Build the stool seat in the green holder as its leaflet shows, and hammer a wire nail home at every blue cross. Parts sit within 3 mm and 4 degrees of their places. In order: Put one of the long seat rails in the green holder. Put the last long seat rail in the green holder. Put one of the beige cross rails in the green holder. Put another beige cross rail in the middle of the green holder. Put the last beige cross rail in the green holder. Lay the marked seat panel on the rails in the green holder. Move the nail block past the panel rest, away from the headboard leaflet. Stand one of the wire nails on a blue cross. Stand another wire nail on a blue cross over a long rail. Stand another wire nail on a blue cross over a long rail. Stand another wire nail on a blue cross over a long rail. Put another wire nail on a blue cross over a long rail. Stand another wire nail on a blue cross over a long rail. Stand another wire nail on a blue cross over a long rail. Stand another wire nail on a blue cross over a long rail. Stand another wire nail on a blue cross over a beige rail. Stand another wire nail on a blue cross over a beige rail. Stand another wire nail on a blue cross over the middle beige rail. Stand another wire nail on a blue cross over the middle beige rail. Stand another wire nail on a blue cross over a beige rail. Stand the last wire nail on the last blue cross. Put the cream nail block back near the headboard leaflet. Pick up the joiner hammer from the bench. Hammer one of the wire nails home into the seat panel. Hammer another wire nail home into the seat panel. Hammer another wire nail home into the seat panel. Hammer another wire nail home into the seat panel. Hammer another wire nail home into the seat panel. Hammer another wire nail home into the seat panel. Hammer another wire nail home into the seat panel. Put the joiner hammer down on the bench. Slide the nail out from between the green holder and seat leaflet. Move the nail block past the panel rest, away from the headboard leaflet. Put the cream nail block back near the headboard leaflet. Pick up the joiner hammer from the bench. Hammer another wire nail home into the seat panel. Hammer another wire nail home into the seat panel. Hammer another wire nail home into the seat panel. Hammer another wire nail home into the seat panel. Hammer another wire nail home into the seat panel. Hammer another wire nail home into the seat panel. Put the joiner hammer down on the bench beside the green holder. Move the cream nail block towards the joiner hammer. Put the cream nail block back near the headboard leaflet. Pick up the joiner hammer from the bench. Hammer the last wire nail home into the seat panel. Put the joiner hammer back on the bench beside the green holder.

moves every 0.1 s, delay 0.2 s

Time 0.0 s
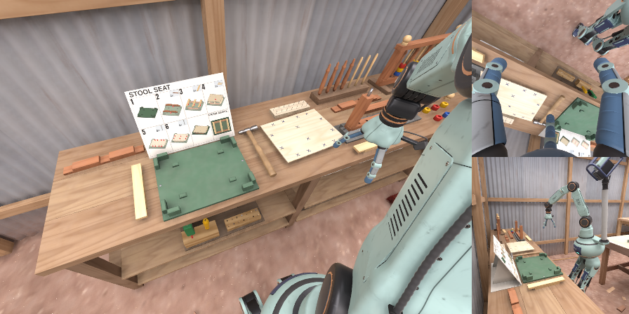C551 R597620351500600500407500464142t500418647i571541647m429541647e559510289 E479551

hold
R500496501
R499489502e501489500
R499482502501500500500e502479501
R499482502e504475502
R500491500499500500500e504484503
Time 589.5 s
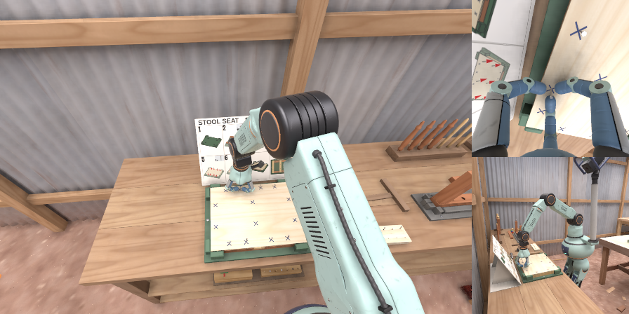C548 R503681372500600500492500400016t500484632i514508632m486508632e525552319 E495548

hold
hold
hold
R500501499
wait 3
R500490500
R500477500
R500463500
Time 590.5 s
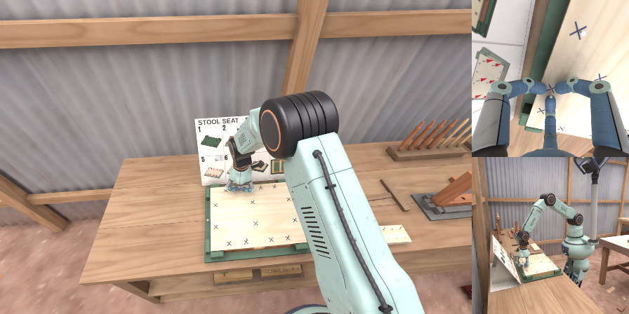C548 R503680372500600500492500400016t500484632i514508632m486508632e525552319 E495548

R503456498499502500500
R516466493499513500500
R530481487500525500500
R537492484500531499500
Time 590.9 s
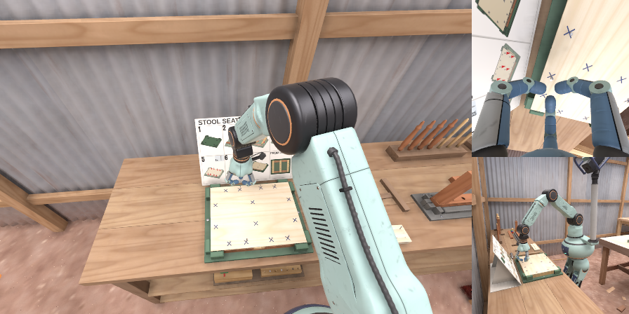C548 R504666372499600500491500400016t500484632i514508632m486508632e527542314 E495548

R539498483499532499500
R540501483499533500500
R540500483500533500500
R540500483500533499500
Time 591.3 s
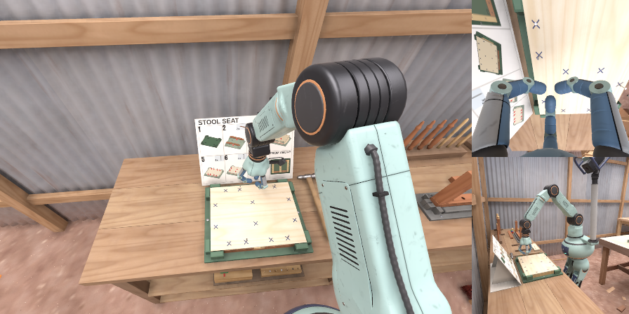C548 R519661366500600501450500413016t500484632i514508632m486508632e535534309 E495548

R539500483499533499500
R539500483499533500500
R539500483500533500500
R540500483500533499500
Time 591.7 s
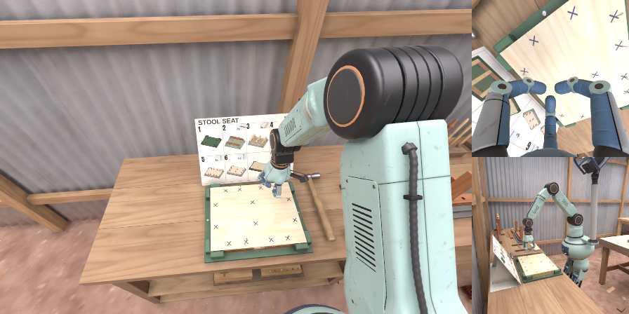C548 R536661358500600500414500449016t500484632i514508632m486508632e544529306 E495548

R540500483500533499500
R539500483499532500500
R539500483499532500500
R539500483500533499500
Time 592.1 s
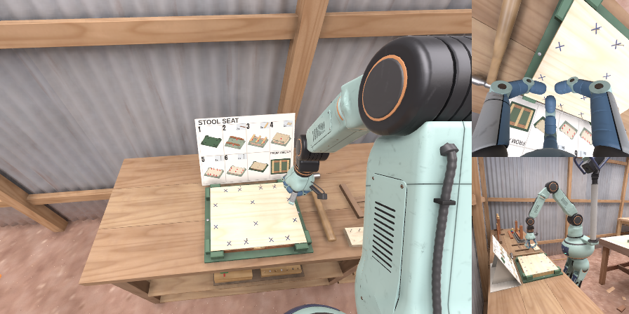C548 R554661351500600501400500497016t500484632i514508632m486508632e553525302 E495548

R540500483500533499500
R539500483499532499500
R539501483499533499500
R539501483500533500500
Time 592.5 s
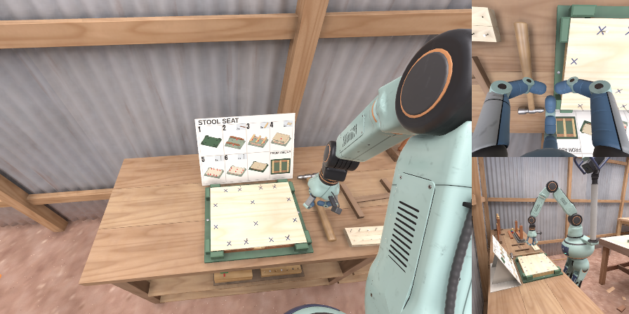C548 R571661344500600501411499546016t500484632i514508632m486508632e562523299 E495548

R540500483500533500500
R540500483500533499500
R539501483499532499500
R537507484499531499500
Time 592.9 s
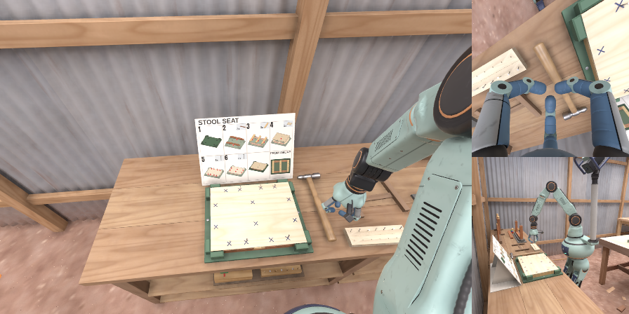C548 R589661337499600500444499583016t500484632i514508632m486508632e571523296 E495548

R534516486500528499500
R521529492500517499500
R507537497500506500500
R500534500
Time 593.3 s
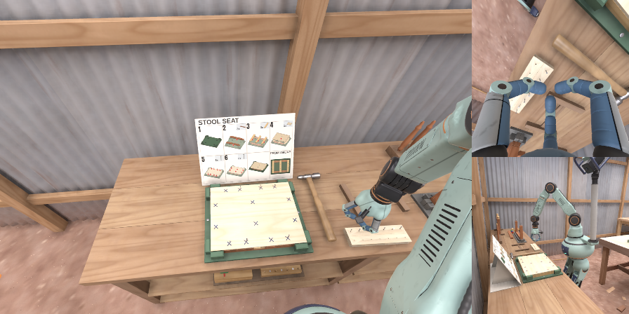C548 R605664330500600500488500599016t500484632i514508632m486508632e581525295 E495548

R499524500
R500512499
hold
R500500500
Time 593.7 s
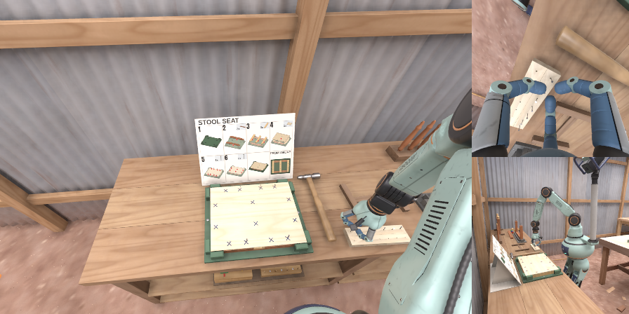C548 R607678329500600500494500600016t500484632i514508632m486508632e587535303 E495548

hold
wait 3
R500499501
hold
hold
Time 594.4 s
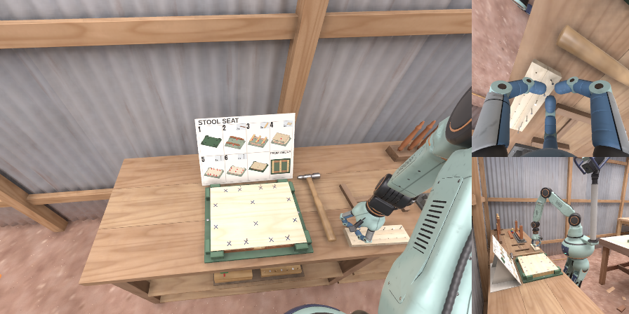C548 R607679329500600500493500600016t500484632i514508632m486508632e587535303 E495548

hold
R500506500
R500512500
R500514501
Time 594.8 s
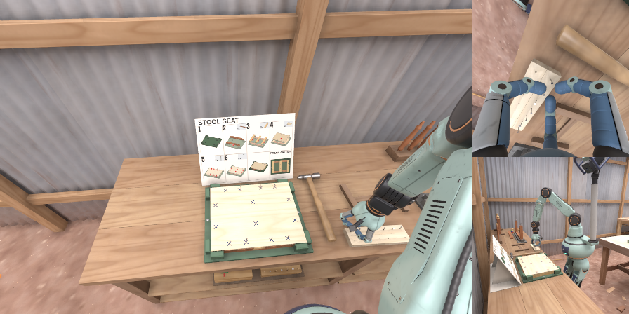C548 R607679329500600500493500600016t500484632i514508632m486508632e587535303 E495548

R500513500
R500511500
R500509500
R500505500
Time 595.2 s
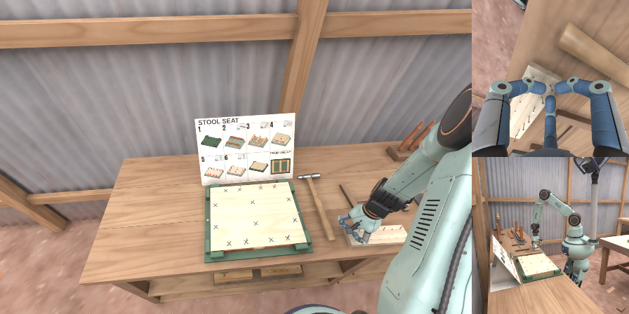C548 R607685329500600500493500600016t500484632i514508632m486508632e589540306 E495548

R500502500
hold
Rt500505501i496498501m504498501
hold
Rt500505500i496498500m504498500
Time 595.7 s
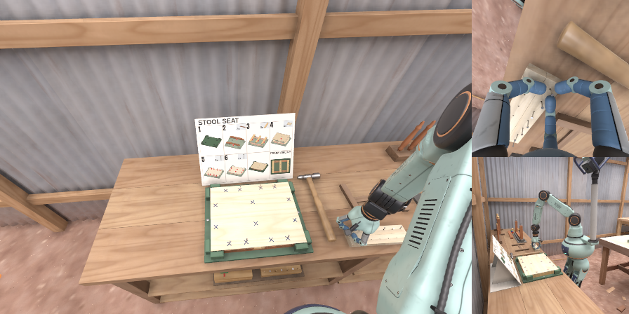C548 R607687329500600500493500600016t500484632i514508632m486508632e590542308 E495548

Rt500505500i495498500m505497500
Rt500505500i495498500m505497500
Rt500505500i495498500
Rt500504500i495497500m505497500
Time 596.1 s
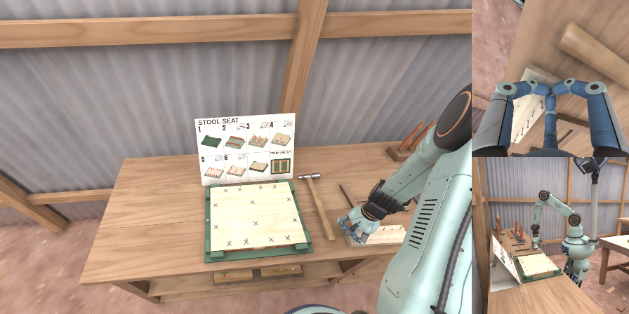C548 R607687329500600500493500600006t500490633i510506633m490506633e590542308 E495548

Rt500504496i495497495m506497495
Rt500511490i486491486m515491485
Rt500517484i478487475m522487475
Rt500517484i476487474m523488474
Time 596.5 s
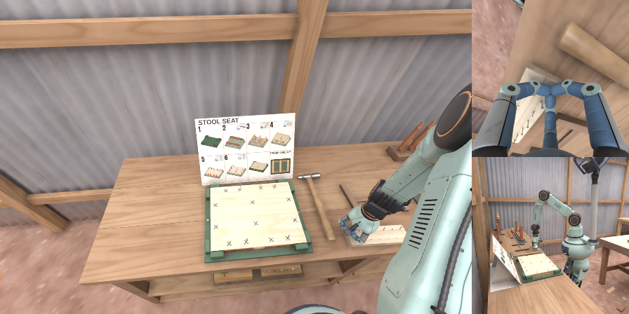C548 R607687329500600500493500600000t500494633i507504634m494504634e590542308 E495548

Rt500518484i476487474m524487474
hold
Rt500514489i481489482m519489482
Rt500505497i493496495m507496495
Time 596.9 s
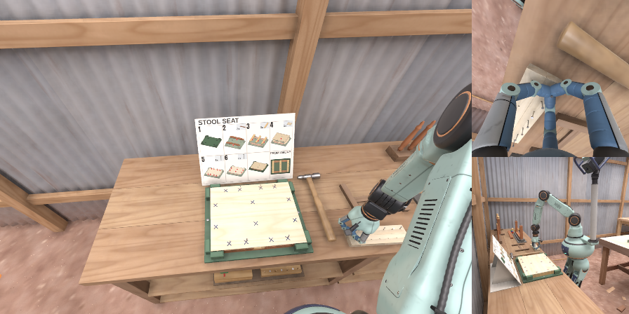C548 R607687329500600500493500600000t500495632i506503632m494503632e590542308 E495548

Rt500499500i501500500m499500500
Rt500496500i503501500m497501500
Rt500494500i504503500m495503500
Rt500492500i506504500m494504500
Ri504503500m496503500
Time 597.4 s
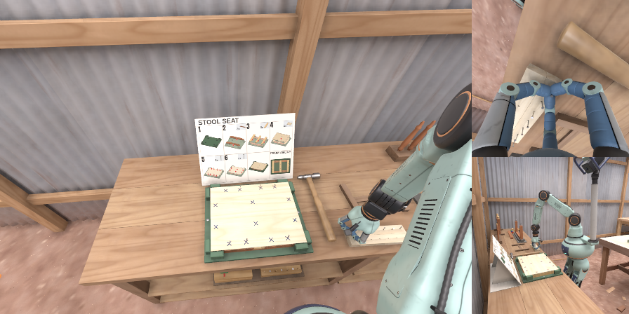C548 R607687329500600500493500600001t500493632i508504633m492504633e590542308 E495548

Ri502502500m498502500
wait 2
Rt500505500i496497500m504498500
R499500499
Ri496497500m504498500
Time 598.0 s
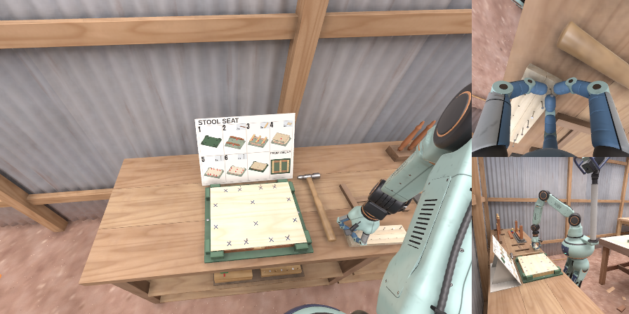C548 R607687329500600500493500600013t500486632i512507633m488507632e590542308 E495548

R500500500t500504500i495498500m504498500
Rt500504501i495498500m504498500
Rt500504501i495498500m504498500
Rt500500499i498499498m502499498
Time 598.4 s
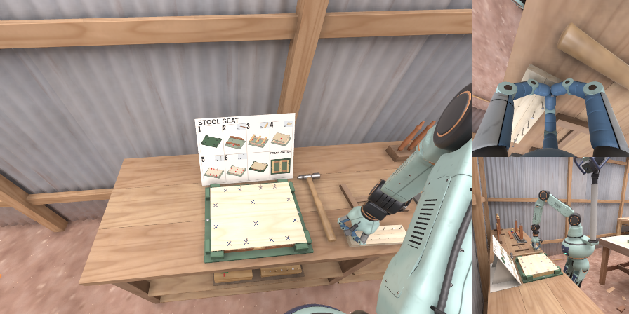C548 R607687329500600500493500600004t500491632i509505633m491505633e590542308 E495548

Rt500503496i493496494m507496494
Rt500510490i484491484m516491484
Rt500517485i477488475m523487475
Rt500517485i477488474
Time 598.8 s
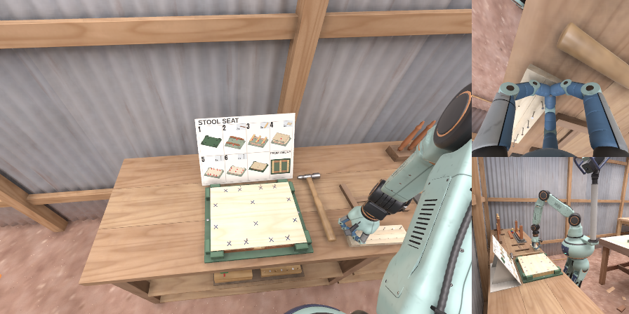C548 R607687329500600500493500600000t500493632i506503633m493504633e590542308 E495548

Ri477488475
hold
Rt500513489i482490482m518491483
Rt500505497i493496495m507496495
Rt500499500i501500500m499500500
Rt500497500i503502500m497502500
Rt500494500i505503500m496503500
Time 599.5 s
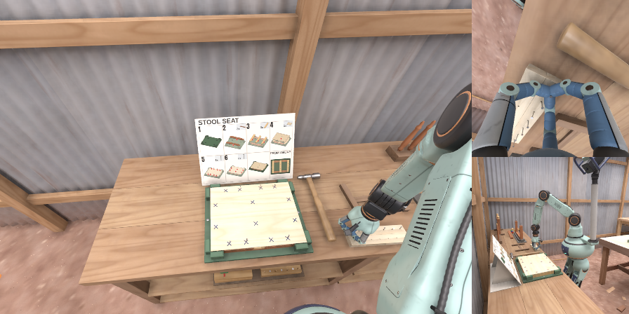C548 R607687329500600500493500600000t500494631i506502632m493503632e590542308 E495548

Rt500492501i506505500m494505500
Rm496504501
hold
hold
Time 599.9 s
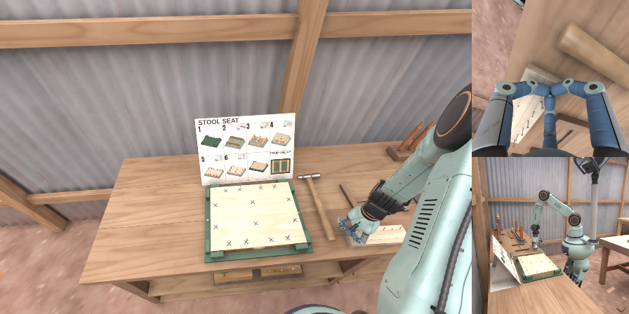C548 R607687329500600500493500600007t500488632i510505632m489505632e590542308 E495548

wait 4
Rt500505500i496498500m504497500
hold
Rt500505500m504497500
Rt500505500i496498500m505497500
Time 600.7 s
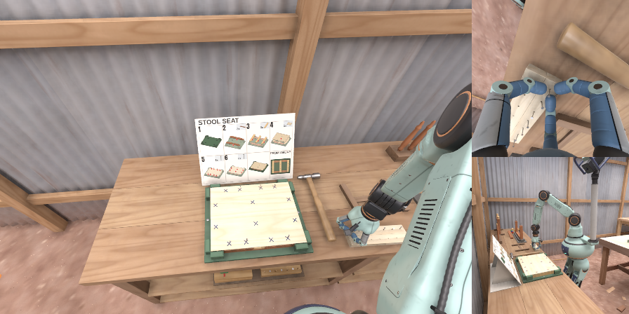C548 R607687329500600500493500600013t500486632i513507632m488507633e590542308 E495548

Rt500504500i496498500m505497500
Rt500505500i496498500
Rt500501500i498499500m501500499
Rt500507495i491495492m510495491
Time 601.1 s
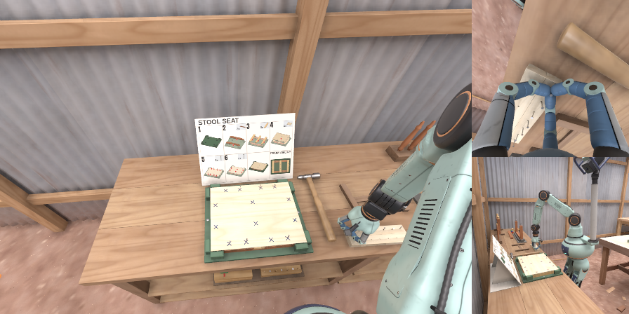C548 R607687329500600500493500600001t500492633i508505633m493504633e590542308 E495548

Rt500513488i482489482m519489481
Rt500515486i480488478m522488477
Rt500512490i483490484m518490483
hold
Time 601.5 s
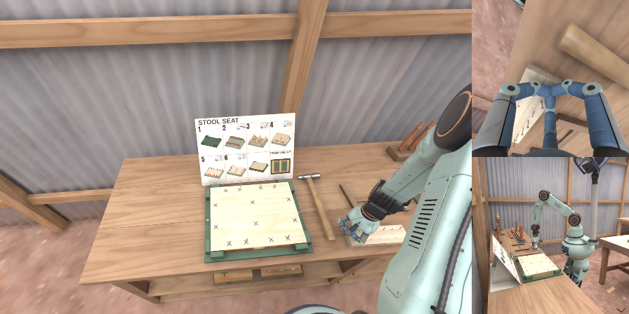C548 R607687329500600500493500600000t500495632i507504632m494503632e590542308 E495548

hold
Rt500506495i491495492m510495492
Rt500500499i499500500m501500500
Rt500498500i502501500m498501500
Rt500496500i504502500m496502500
Rt500493500i506503500m494503500
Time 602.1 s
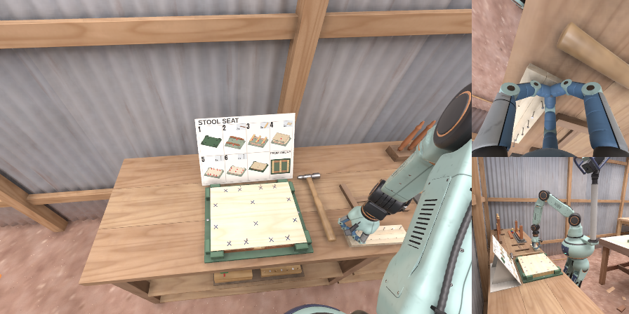C548 R607687329500600500493500600000t500494632i507503632m494503632e590542308 E495548

Rt500493500i505503500m495504500
Rt500495501i502502501m497502501
Rt500498501m499501500
hold
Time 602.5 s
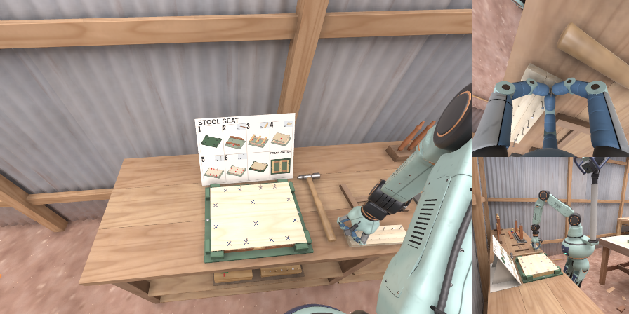C548 R607687329500600500493500600010t500488632i512506632m489506632e590542308 E495548

hold
Rt500505500i495497500m504498500
hold
Rt500505500m504498500
Rt500505500i495497499m504498500
Rt500505500i495497500m504498500
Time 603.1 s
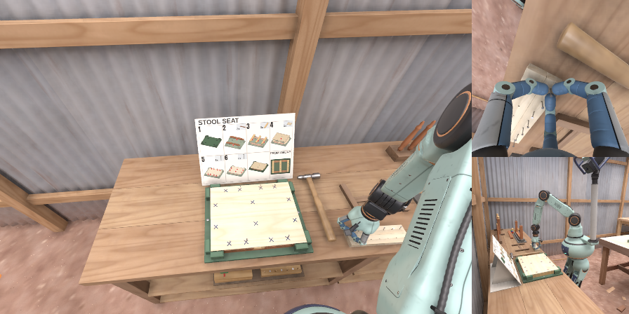C548 R607687329500600500493500600008t500488633i510506633m489506633e590542308 E495548

Rt500505500m504497500
Rt500501498i498498497m502499497
Rt500502497i497497495m504498496
hold
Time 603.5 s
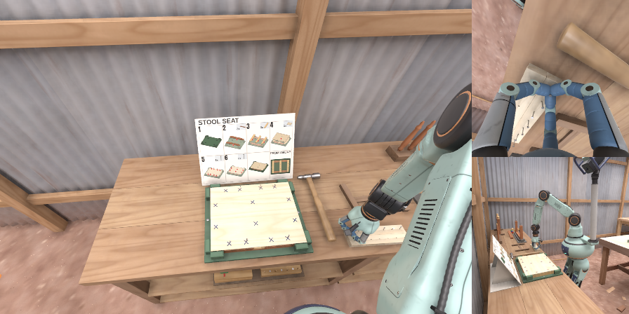C548 R607687329500600500493500600000t500493634i506504634m493504634e590541308 E495548

Rm502499498
Ri497498498
hold
hold
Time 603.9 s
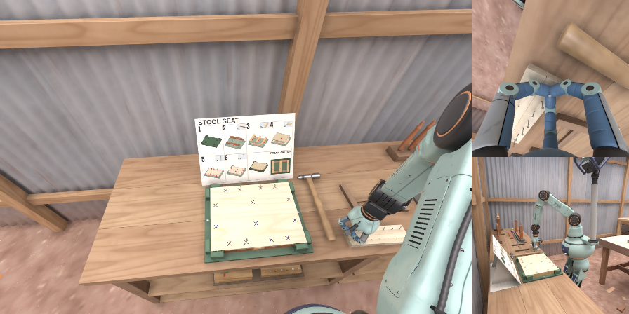C548 R607687329500600500493500600000t500492633i506503632m494504632e590542308 E495548

Rt500507495i491495493m508495494
Rt500513490i484491485m516490486
Rt500518484i478487476m522487477
hold
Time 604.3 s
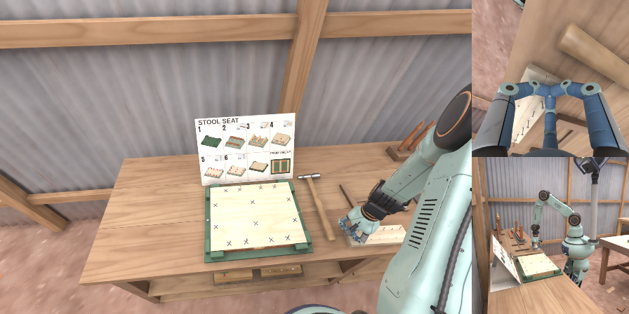C548 R607687329500600500493500600000t500493632i506503632m494504631e590542308 E495548

hold
R500498499m522487477
R500496499
R500495500
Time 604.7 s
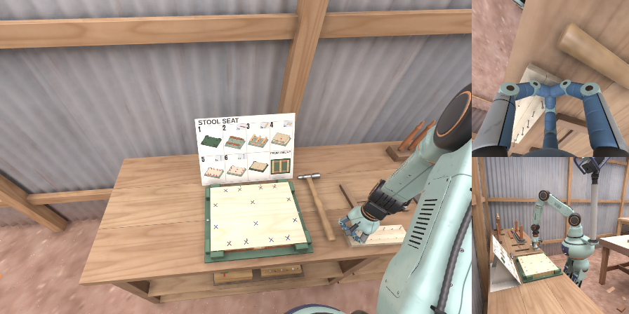C548 R607687329500600500493500600000t500494632i505503632m494504631e590542308 E495548

R500496500
R500497500
hold
hold
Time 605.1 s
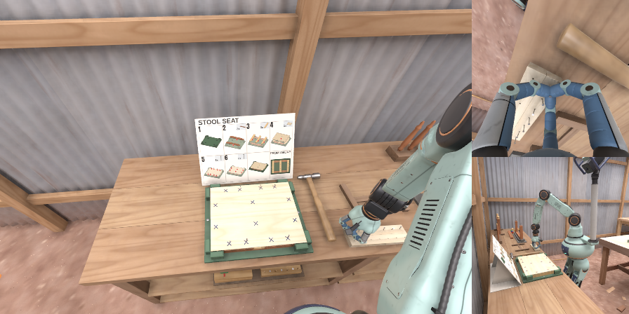C548 R607685329500600500493500600000t500494632i505503632m494503631e589540307 E495548

hold
hold
R500493500
R500484500
R500475500
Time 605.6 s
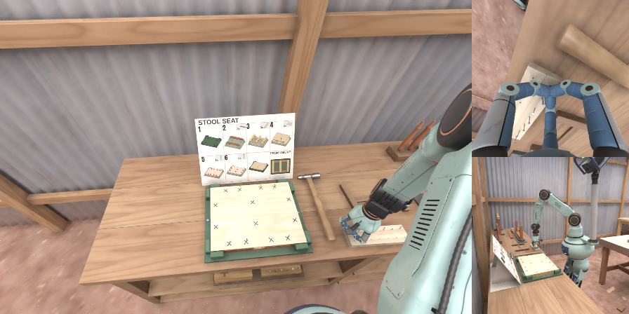C548 R607684329500600500493500600000t500494632i505503632m494503631e589540306 E495548

R499468500
R497457501500498500500
R492451503499494500500
R477466508499483500500
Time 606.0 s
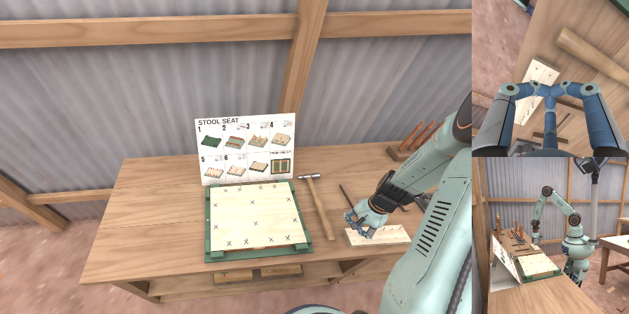C548 R607675329500600500493500600000t500494632i505503632m494503631e585532301 E495548

R462486514500473500500
R455497517500468500500
R454500517499467501500
R455500516500466501500
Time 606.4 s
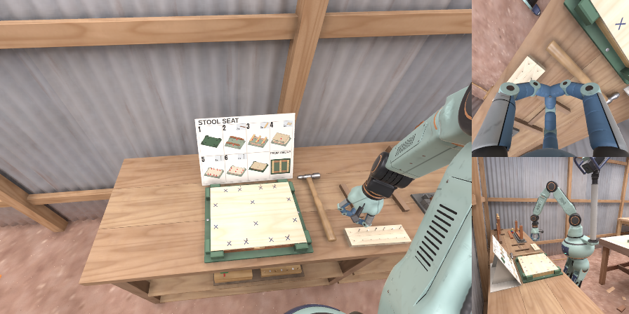C548 R597660332501600500470500595000t500494632i505503632m494503631e575522294 E495548

R454500516500466501500
R454500516500467501500
R454500516500467501500
R455500516500467501500i477488476m522487476
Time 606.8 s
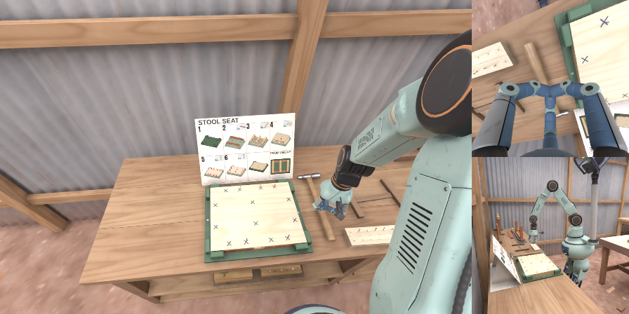C548 R575660340501600500423501564000t500494632i505503632m494503631e564522297 E495548

R456500516500468501500
R455500516501468501500
R455500517501467501500
R455500516500467500500
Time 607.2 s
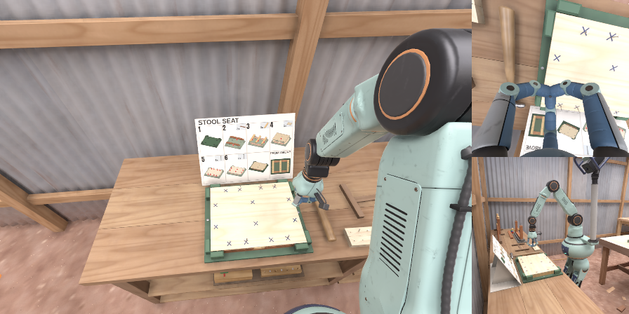C548 R554660347500600500402500518000t500494632i505503632m494503631e554523300 E495548

R454500516500467500500
R455500516500467501500
R455500517500468501500
R455500516500468501500
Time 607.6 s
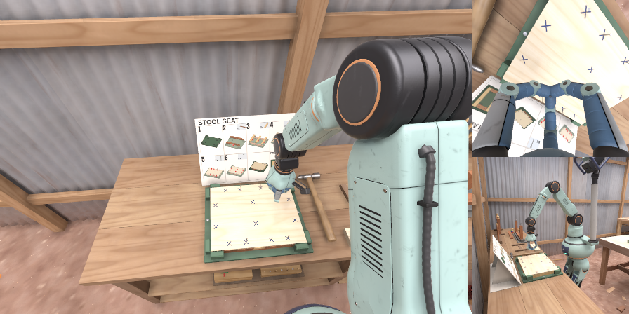C548 R534660354501600500405501468000t500494632i505503632m494503631e544526303 E495548

R454500516500467501500
R454500516500467501500
R455500516500467501500
R455501517500467501500
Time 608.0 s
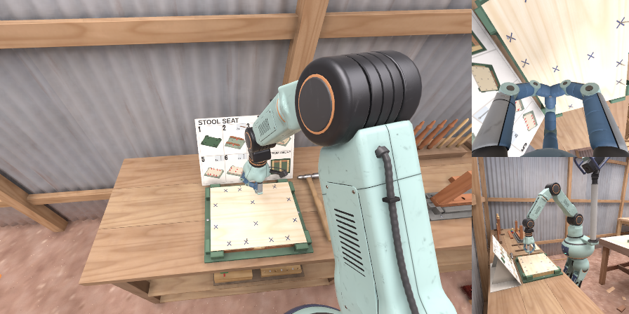C548 R514660361500600500432500426000t500494632i505503632m494503631e534531306 E495548

R456502516501468501500
R460510514501471501500
R467519511500476500500
R482527507500487500500
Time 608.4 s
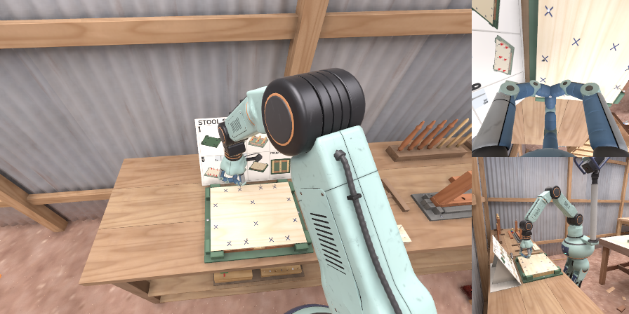C548 R494660368500600500475500403000t500494632i505503632m494503631e524538309 E495548

R495531503
R501528500501500501500
R501521500
R500511500
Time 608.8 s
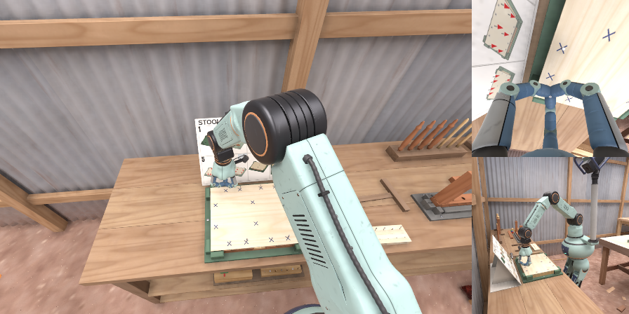C548 R488671370501600499492499400000t500494632i505503632m494503631e518549314 E495548

hold
hold
hold
hold
R500505500
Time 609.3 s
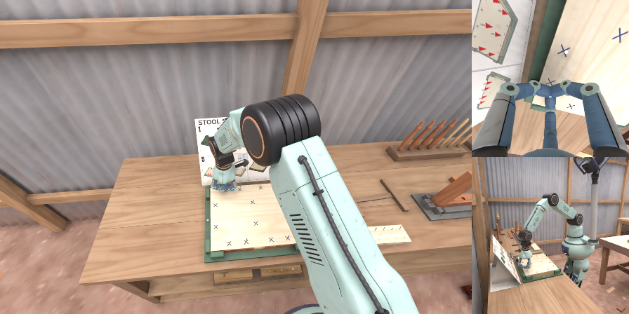C548 R488676370500600500492500400000t500494632i505503632m494503631e517552316 E495548

R500510500
R500510501
R500507501
R501506500
